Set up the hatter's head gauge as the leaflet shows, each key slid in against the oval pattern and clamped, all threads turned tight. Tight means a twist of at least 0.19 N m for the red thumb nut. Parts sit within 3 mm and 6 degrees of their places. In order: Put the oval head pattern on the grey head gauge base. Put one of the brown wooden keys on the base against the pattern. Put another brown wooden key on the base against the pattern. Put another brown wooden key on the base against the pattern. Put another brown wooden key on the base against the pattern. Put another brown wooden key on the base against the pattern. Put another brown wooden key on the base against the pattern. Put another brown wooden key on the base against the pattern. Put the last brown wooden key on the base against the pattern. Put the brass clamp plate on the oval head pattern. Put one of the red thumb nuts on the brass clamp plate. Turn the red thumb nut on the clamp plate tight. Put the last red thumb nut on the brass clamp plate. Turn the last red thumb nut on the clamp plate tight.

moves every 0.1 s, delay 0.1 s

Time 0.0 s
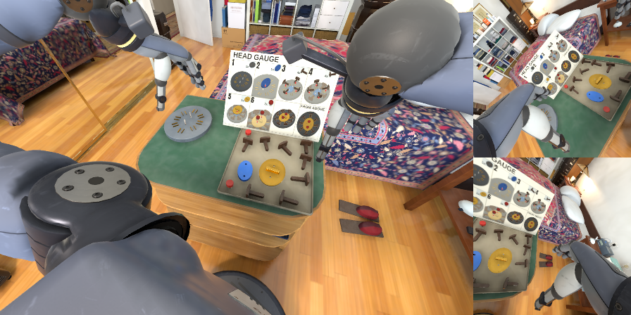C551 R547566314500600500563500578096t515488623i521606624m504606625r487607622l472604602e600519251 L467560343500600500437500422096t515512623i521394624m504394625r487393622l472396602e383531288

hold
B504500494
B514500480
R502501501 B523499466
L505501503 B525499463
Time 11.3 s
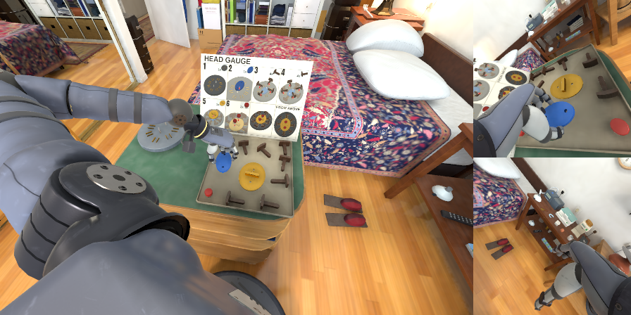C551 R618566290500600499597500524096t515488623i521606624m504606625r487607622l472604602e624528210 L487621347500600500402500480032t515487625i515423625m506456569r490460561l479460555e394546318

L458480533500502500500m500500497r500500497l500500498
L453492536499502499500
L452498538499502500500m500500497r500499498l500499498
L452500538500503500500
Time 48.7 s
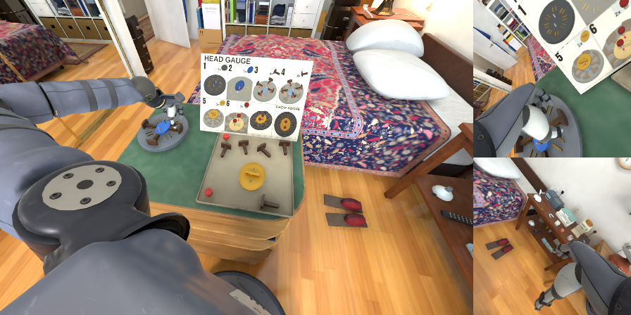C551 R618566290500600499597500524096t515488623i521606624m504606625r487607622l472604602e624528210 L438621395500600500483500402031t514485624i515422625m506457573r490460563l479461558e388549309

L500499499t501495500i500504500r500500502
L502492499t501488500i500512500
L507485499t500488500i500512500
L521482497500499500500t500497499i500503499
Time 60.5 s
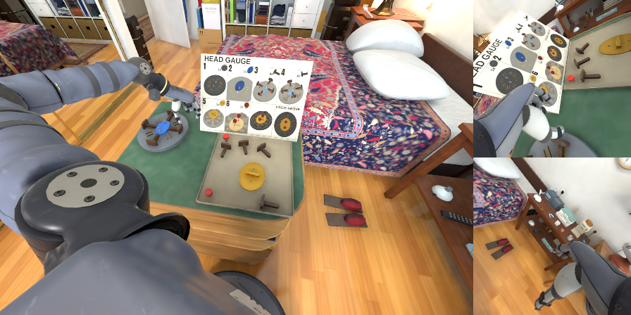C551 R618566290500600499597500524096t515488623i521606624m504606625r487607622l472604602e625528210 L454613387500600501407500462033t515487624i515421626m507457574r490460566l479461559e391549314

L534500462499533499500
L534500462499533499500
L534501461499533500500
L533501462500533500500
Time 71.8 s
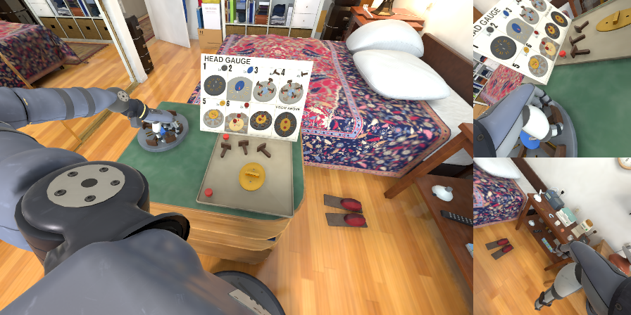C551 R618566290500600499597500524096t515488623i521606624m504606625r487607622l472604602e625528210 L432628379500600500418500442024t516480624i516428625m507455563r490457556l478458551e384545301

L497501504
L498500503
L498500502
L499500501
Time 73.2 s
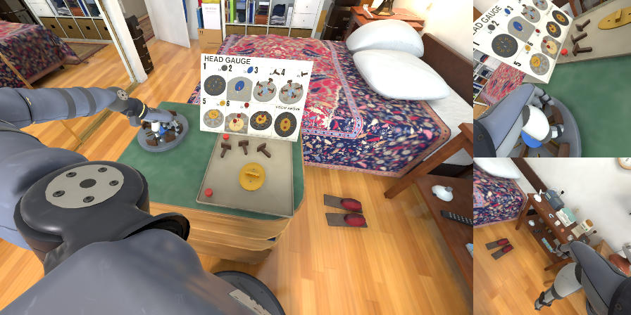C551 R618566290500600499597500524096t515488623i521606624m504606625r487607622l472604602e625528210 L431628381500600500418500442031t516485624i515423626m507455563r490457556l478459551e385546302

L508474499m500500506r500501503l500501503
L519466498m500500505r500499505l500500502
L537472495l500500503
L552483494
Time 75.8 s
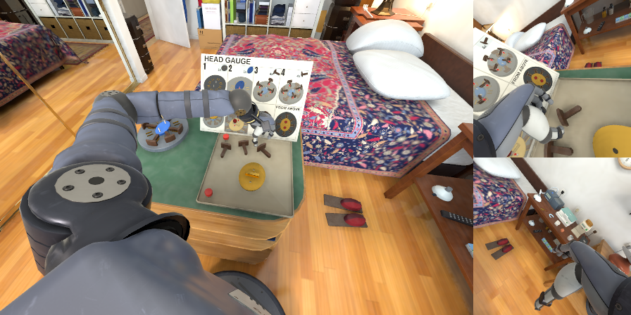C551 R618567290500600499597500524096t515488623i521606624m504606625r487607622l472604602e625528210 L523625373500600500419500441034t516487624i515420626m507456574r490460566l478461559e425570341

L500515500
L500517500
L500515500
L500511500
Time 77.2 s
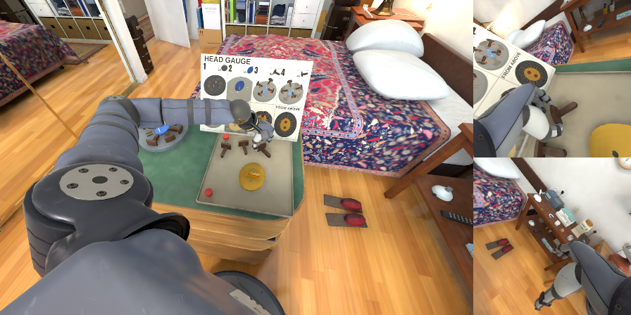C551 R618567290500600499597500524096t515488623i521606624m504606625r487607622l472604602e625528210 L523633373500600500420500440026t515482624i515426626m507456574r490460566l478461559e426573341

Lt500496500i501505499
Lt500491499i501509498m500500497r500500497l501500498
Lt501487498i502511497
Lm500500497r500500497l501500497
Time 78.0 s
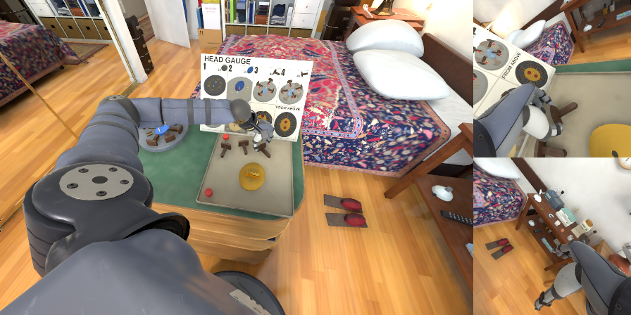C551 R618567290500600499597500524096t515488623i521606624m504606625r487607622l472604602e625528210 L523632373500600500420500440023t515480624i515428625m507456569r490460561l479460556e426573341

L497471500m500500497r500499497l500500498
L492461500500498500500
L475463502500491500500m500500497r500499498l500499498
L456473505500484500500
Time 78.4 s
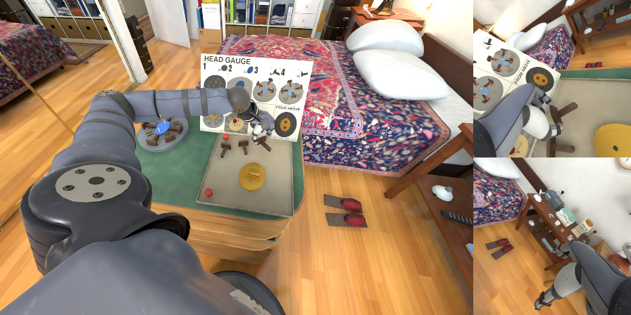C551 R618567290500600499597500524096t515488623i521606624m504606625r487607622l472604602e624528210 L522621373500600500420500440023t515481624i515428626m507456566r490459558l479460553e423569341

L445485506500480500500m500499498r499499498
L441495506499479500500
L440500506499478500500r500499499l500499499
L441500506500478500500
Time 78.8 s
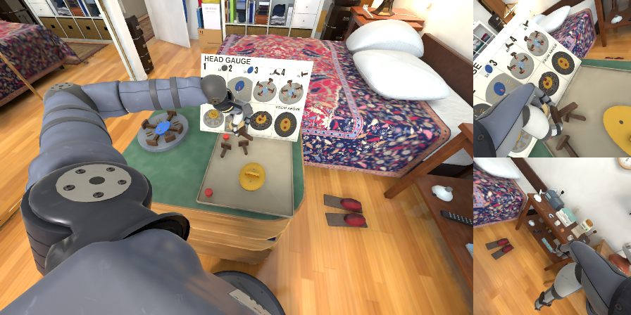C551 R618566290500600499597500524096t515488623i521606624m504606625r487607622l472604602e625528210 L500613375500600500440500420024t515480624i515428626m507455563r490458557l478459552e407560332

L441500506500479501500
L440500506499479501500
L440500507500478500500e478481470
L441500507500478500500
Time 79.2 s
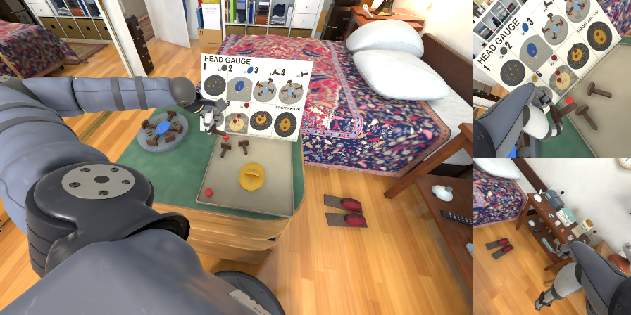C551 R618567290500600499597500524096t515488623i521606624m504606625r487607622l472604602e625528210 L473613377500600500469500405024t515480624i515428626m507455563r490458556l478458551e394549318

L441500506500478500500
L440500506500478501500
L440500506500479501500
L441500506499479501500
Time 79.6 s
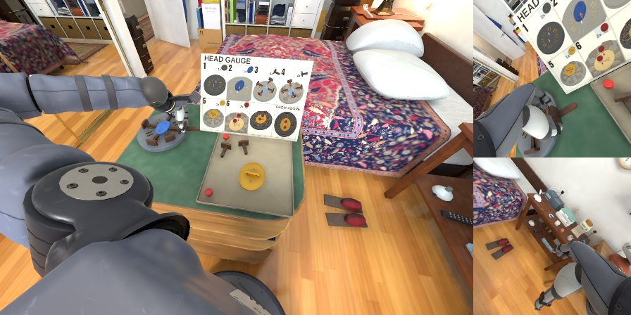C551 R618566290500600499597500524096t515488623i521606624m504606625r487607622l472604602e625528210 L447613380501600500502500400024t515480624i515428626m507455563r490458556l478458551e387541306

L441500507499478500500e493493482
L441501507500478500500e495496486
L441503506500478501500e496496489
L443507505500479501500
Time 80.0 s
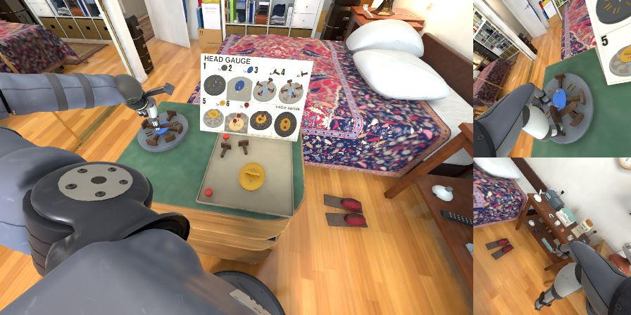C551 R618566290500600499597500524096t515488623i521606624m504606625r487607622l472604602e625528210 L421613383501600500534499406024t515480624i515428626m507455563r490458556l478458551e384537297

L454516505500484501500
L468524504500489501500
L484524502500494500500
L495518500
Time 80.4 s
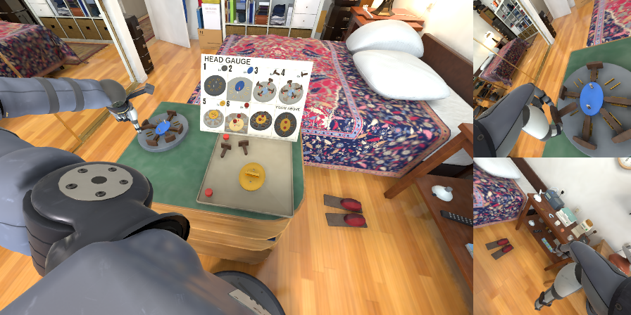C551 R618567290500600499597500524096t515488623i521606624m504606625r487607622l472604602e625528210 L400620384500600500557499418024t515480624i515428626m507455563r490458556l478458551e384537297

L500510500
L501504500
L501501500
hold
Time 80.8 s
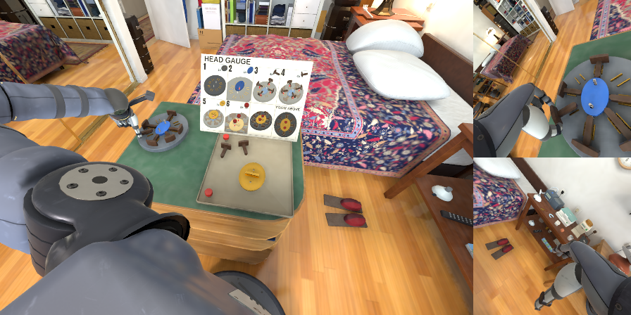C551 R618567290500600499597500524096t515488623i521606624m504606625r487607622l472604602e625528210 L399626385501600500558499419024t515480624i515428626m507455563r490458556l478458551e384539299

hold
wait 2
L500503499500499501500
L500506499
L501507500
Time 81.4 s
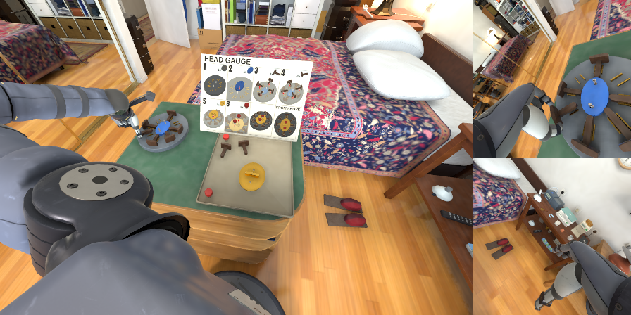C551 R618567290500600499597500524096t515488623i521606624m504606625r487607622l472604602e625528210 L399626384500600500558500419024t515480624i515428626m507455563r490458556l478458551e385539300

L501507502
L503504503
L505501503
L504500502
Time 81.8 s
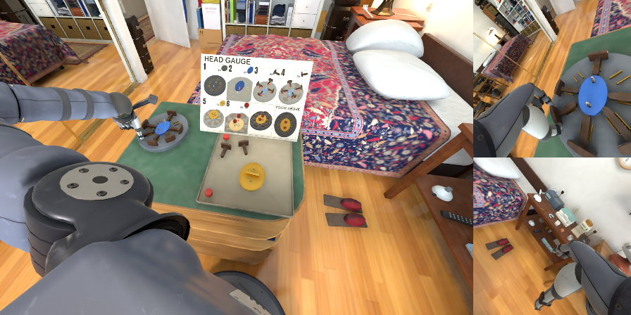C551 R618567290500600499597500524096t515488623i521606624m504606625r487607622l472604602e625528210 L400629385500600500559500419024t515480624i515428626m507455563r490458556l478458551e385540301

L502500501
hold
hold
L500500500501499500500t501490498i501509498r500499500
Lt500497500i500503500
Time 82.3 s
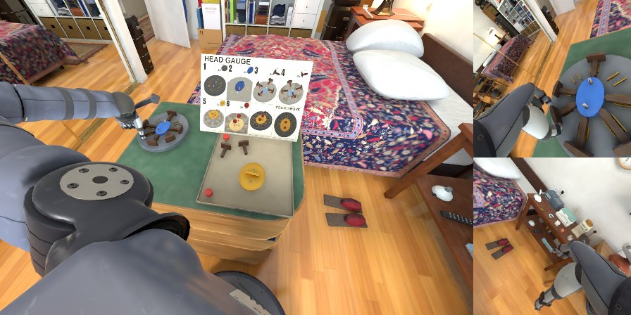C551 R618567290500600499597500524096t515488623i521606624m504606625r487607622l472604602e625528210 L401629386500600500559500419024t515480624i515428626m507455563r490458556l478458551e385540302

Lt500501500i500499500r500501500
Lt500502500i500498500r500501500
L500499500t500503500i500497500
L500497500t500504500i500496500
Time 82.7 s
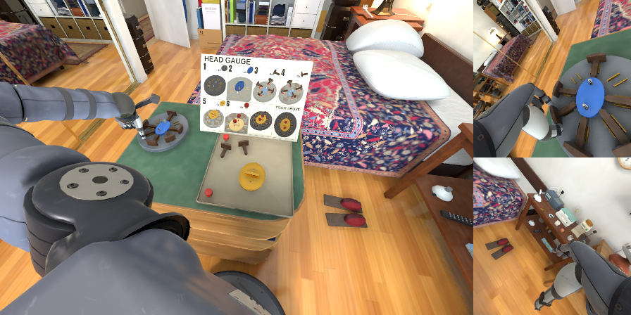C551 R618567290500600499597500524096t515488623i521606624m504606625r487607622l472604602e625528210 L401629386500600500559501420027t515482625i514426626m507455563r490458556l478458551e385540302

L500492500t500505500i500494500m500501505r500500503l500500503
L501485500t501503500i501495500m500502507r500501504l500501503
L507474499500499499500m500502507r500501507l501502506
L517466497499497499500m499500506
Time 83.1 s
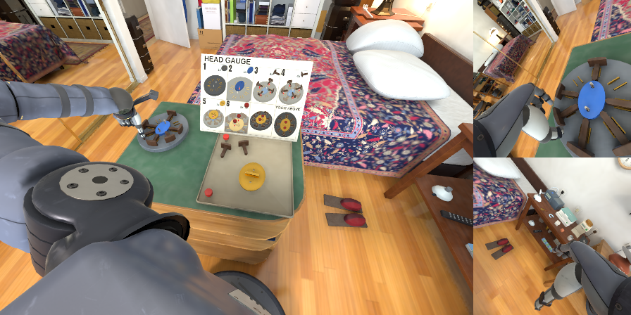C551 R618567290500600499597500524096t515488623i521606624m504606625r487607622l472604602e625528210 L401624386500600500560501420033t515487625i515420626m507457569r491459560l478459554e385539301

L534472495499493500500t500499500r500501504l500500503
L550483493500490500500i500501500m500499503l500500502
L557493492500488500500r499500502
L559498492500487500500l501501502
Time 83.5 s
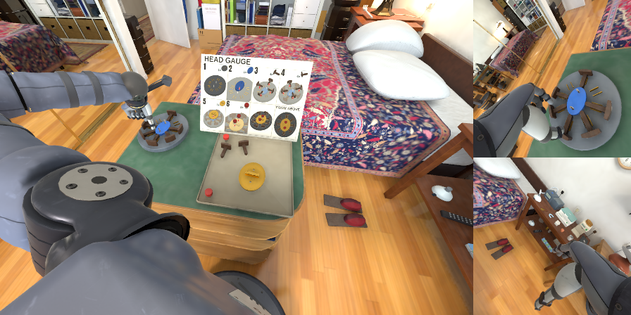C551 R618567290500600499597500524096t515488623i521606624m504606625r487607622l472604602e625528210 L418613383500600500569500427033t515486625i515420626m506457574r491460565l478460558e386540303

L560500492500487500500r500500501
L560501491499487500500
L559501491499488500500
L557501492500488501500
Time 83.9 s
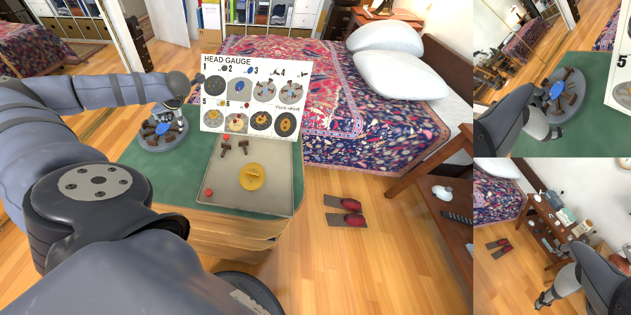C551 R618567290500600499597500524096t515488623i521606624m504606625r487607622l472604602e625528210 L444613380500600500582500442033t515486625i515420626m506457574r490460566l479461560e395551320

L548500493500490501500
L539500494499492500500e533516525
L534501494499493499500e530504521
L539502494500492499500e535492523
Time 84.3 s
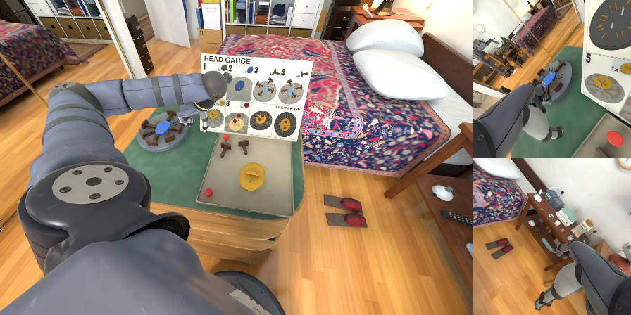C551 R618566290500600499597500524096t515488623i521606624m504606625r487607622l472604602e624528210 L464613377500600500589500455033t515486625i515420626m506457574r490460566l479461560e411561334

L547504494500490500500e548485527
L548509494500490501500e550488524
L538518494500492500500e542499516
L524523496500494500500e526509508
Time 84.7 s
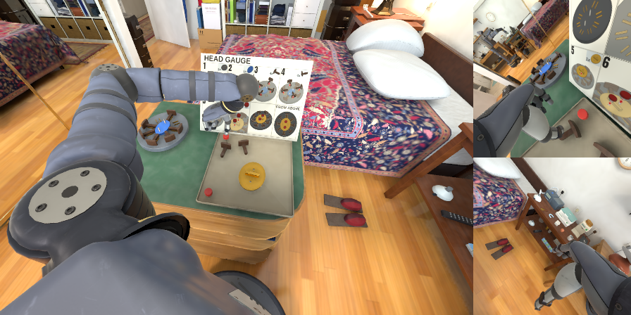C551 R618566290500600499597500524096t515488623i521606624m504606625r487607622l472604602e624528210 L483616375499600500595501467033t515486625i515420626m506457574r490460566l479461560e429557345

L510521498e513511503
L503515499e505506501
L501508500500500499500
L500503500
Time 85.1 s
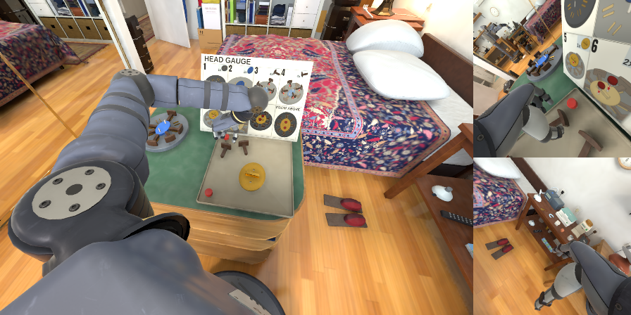C551 R618567290500600499597500524096t515488623i521606624m504606625r487607622l472604602e625528210 L488625374500600500596501471033t515486625i515420626m506456574r490460566l479461560e438560347

hold
hold
hold
hold
hold
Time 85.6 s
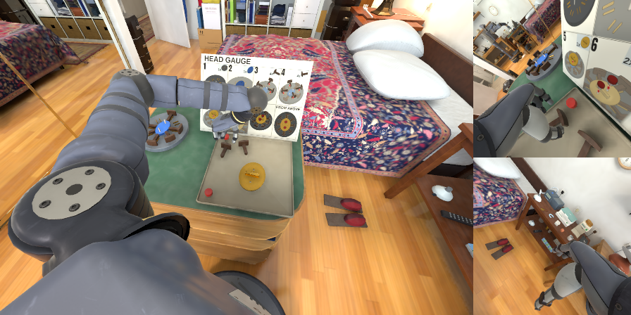C551 R618566290500600499597500524096t515488623i521606624m504606625r487607622l472604602e625528210 L488625374500600500596500471033t515486625i515420626m506456574r490460566l479461560e437560347

L500507500
L500514500500501500500
L500517500
L500515499
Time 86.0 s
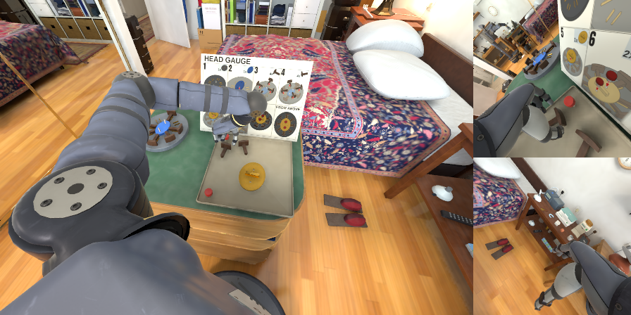C551 R618566290500600499597500524096t515488623i521606624m504606625r487607622l472604602e625528210 L487629374500600500596500471033t515486625i515420626m506456574r490460566l479461560e437562347

L500510499
L500505500
hold
hold
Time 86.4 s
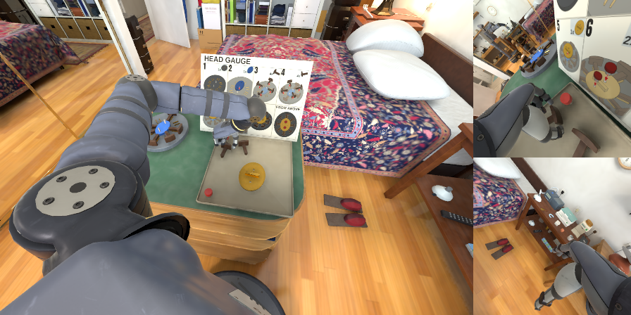C551 R618566290500600499597500524096t515488623i521606624m504606625r487607622l472604602e625528210 L488633374500600500596500470033t515486625i515420626m506456574r490460566l479461560e438563347

L500500500
hold
Lt500496500i500505500
Lt500495500
Li500506500
L500500500500499500500t500496500i500506500
Lt500496500i500507500
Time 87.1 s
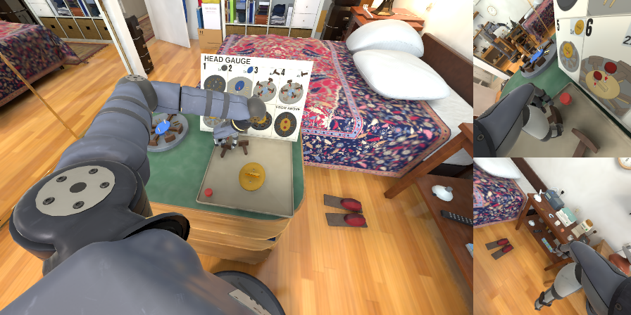C551 R618566290500600499597500524096t515488623i521606624m504606625r487607622l472604602e625528210 L488633374500600500596500470026t515482625i515425626m507457574r490460566l479461560e438564347

Lt500499499i500503499
Lt500494499i501507498m500500499r500500499l500500499
Lt500489498i501510497m500500497r500500497l500500497
Lt500487498i501511498
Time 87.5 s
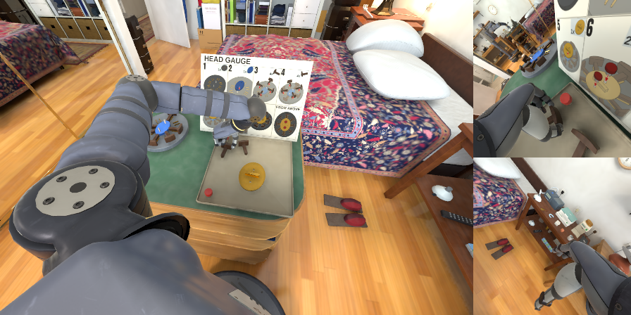C551 R618566290500600499597500524096t515488623i521606624m504606625r487607622l472604602e625528210 L488633374500600500596500471025t515482624i515428625m507456574r490460566l479461560e438564347

Lt501487498m500500497r500500497l501500497
Lm500500497r500500497l501499497
L500498500i501512498m500500497r500500497
L500496500t501489498m500500497r500500497l500500498
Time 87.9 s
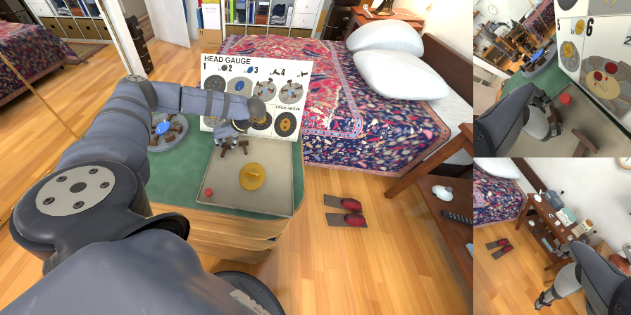C551 R618566290500600499597500524096t515488623i521606624m504606625r487607622l472604602e625528210 L488633374500600500596500471023t515480624i515428625m507456570r490460562l479461556e438564347

L500491500500501500500m500500497r500500497l500500498
L499483500
L497469502500502500500m500500497r499499498l500499498
L493460505500504500500e490477499
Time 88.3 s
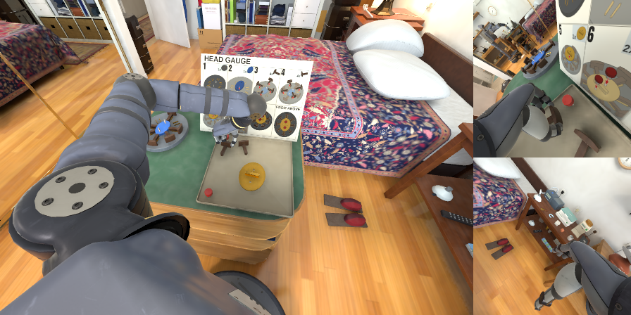C551 R618566290500600499597500524096t515488623i521606624m504606625r487607622l472604602e624528210 L487629374500600500596500471023t515481624i515429626m507456566r491460559l479460553e437562347

L478464517500508500500e476474494
L462474529500514500500m500499498r500499499l500499499e463483487
L453487536500517500500e458493482
L451497538500518500500e460498480
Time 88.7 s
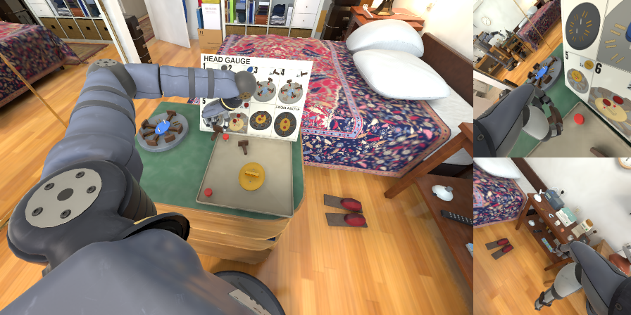C551 R618567290500600499597501524096t515488623i521606624m504606625r487607622l472604602e624528210 L478614381500600500591500458024t515481624i515429626m507456564r490459557l479459552e426554344

L451500539500519500500r500498499
L452500539500519500500
L451502538501519500500
L452507537501518500500
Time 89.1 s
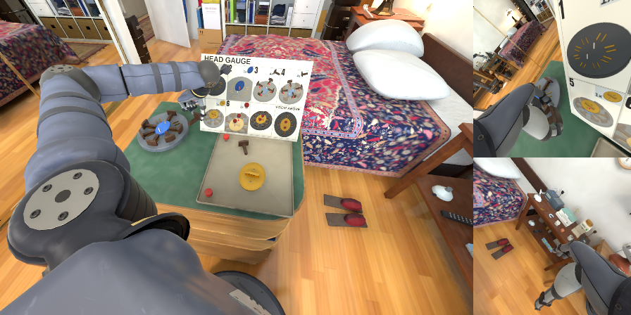C551 R618566290500600499597500524096t515488623i521606624m504606625r487607622l472604602e624528210 L457613398500600499576499435024t515481624i515429626m507455563r490458556l478459551e411553335

L460517531501515500500
L471525523501511500500
L485525513501506500500
L496520505
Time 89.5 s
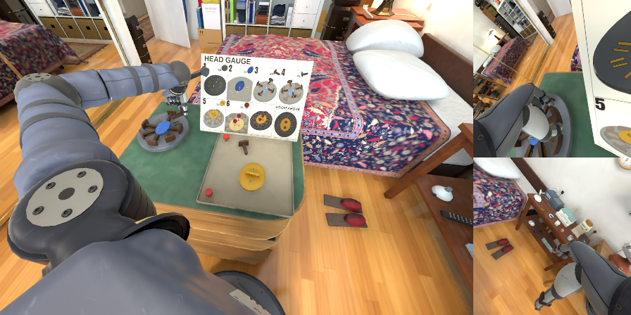C551 R618566290500600499597500524096t515488623i521606624m504606625r487607622l472604602e625528210 L439620411500600499560499420024t515481624i514429626m507455563r490457556l478459551e404554329

L500512501
L500506499
hold
hold
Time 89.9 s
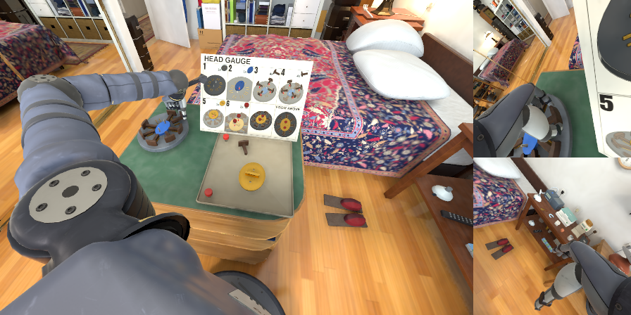C551 R618566290500600499597500524096t515488623i521606624m504606625r487607622l472604602e625528210 L438626412500600500558500419024t515481624i514429626m507455563r490457556l478459551e404555330

hold
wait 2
L501503501
L501506501500501500500
L500507500
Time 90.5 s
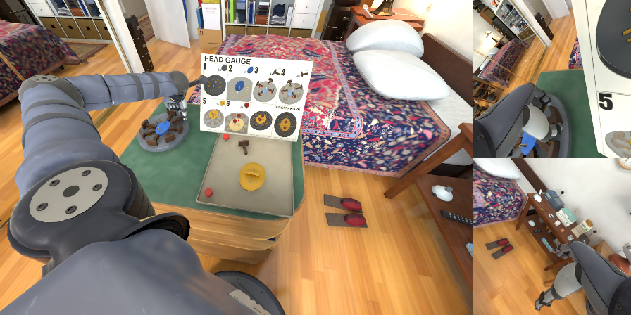C551 R618566290500600499597500524096t515488623i521606624m504606625r487607622l472604602e625528210 L438627412500600500558500419024t515481624i515429626m507455563r490457556l478459551e405555330

L498506499
L497504498
L495502497
L496500497
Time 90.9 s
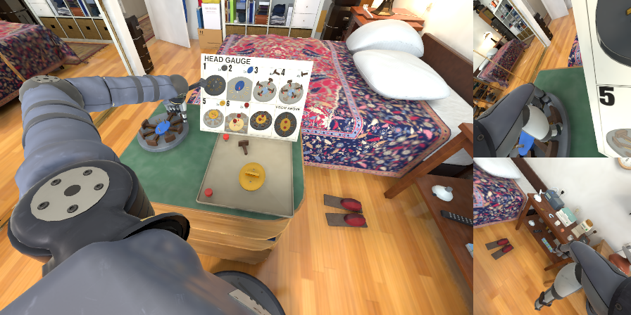C551 R618566290500600499597500524096t515488623i521606624m504606625r487607622l472604602e625528210 L437629412500600500558500418024t515481624i514429626m507455563r490457556l478459551e405556330

L498499498
L499500499
hold
hold
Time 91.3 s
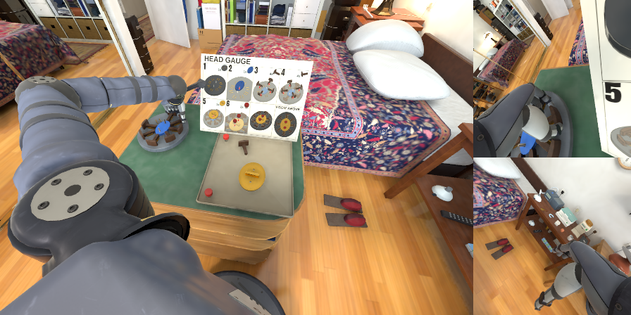C551 R618566290500600499597500524096t515488623i521606624m504606625r487607622l472604602e625528210 L436629411500600500558500418024t515481624i514429626m507455563r490457556l478459551e404556329

hold
Lt500494499i501506499
L500500500500499500500t500501500i500501500
Lt500501500i500498500
L500499500500501500500t500502500i500497500
L500498499t500503500i500496500
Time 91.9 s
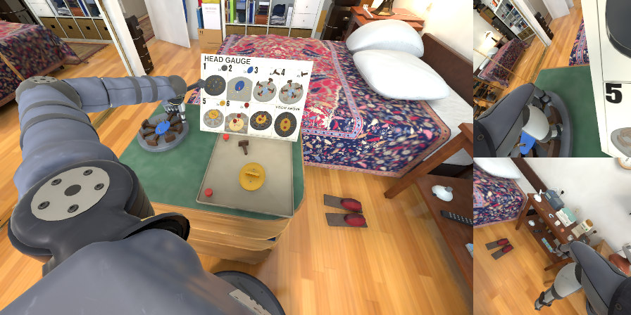C551 R618566290500600499597500524096t515488623i521606624m504606625r487607622l472604602e625528210 L436629411500600500558500419026t515483624i514428626m507455563r490457556l478459551e404556329

L500497499t500504500
L500492500t500501500i500496500m500501504r500502502l500501502
L500487500m500501506r500502506l500502505
L500484500i500499500m500500506r500500505l500501504
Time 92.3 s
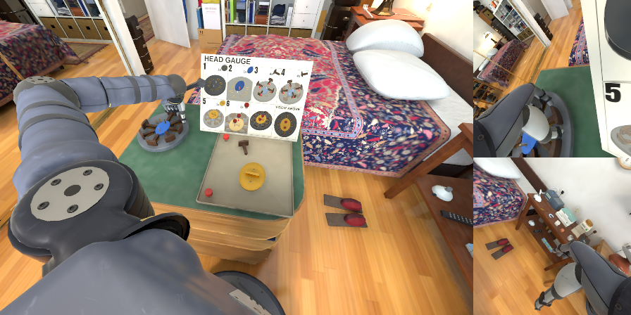C551 R618566290500600499597500524096t515488623i521606624m504606625r487607622l472604602e625528210 L436627411500600500557500418031t515486624i514423626m507456563r490458556l478459551e403555328

L500485500m500500506r500501503
L500490500m500500506r500500502l500500502
Lr500500502
Lr500500502
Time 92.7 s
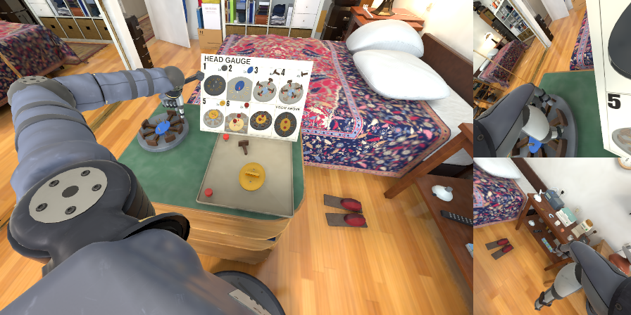C551 R618566290500600499597500524096t515488623i521606624m504606625r487607622l472604602e625528210 L436622411500600500557500418031t515485624i514422626m507456572r490459562l478460556e402555328

Lr500500502l501500502
L501499499t500496500i501505500r500501503l501501503
L503492499t500488500i501513500
L507484497500501500500t500488500
L521481490500504500500t500491500i500507500
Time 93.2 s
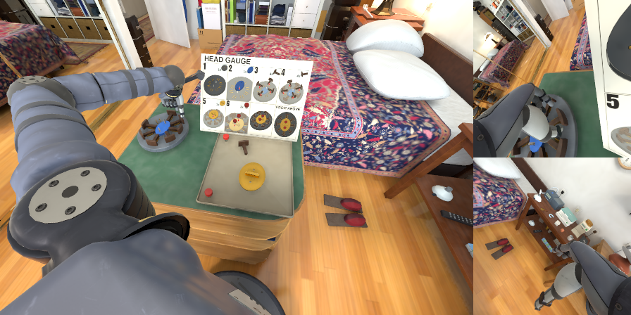C551 R618566290500600499597500524096t515488623i521606624m504606625r487607622l472604602e625528210 L437620411500600500557500418024t515480624i515428626m507456574r490460566l479461560e402555327

L536483482500506500500t500497500i500503500
L548489477500508500500t500500499i500503499
L554496474500509500500t500499500i500501500
L557500473500510500500
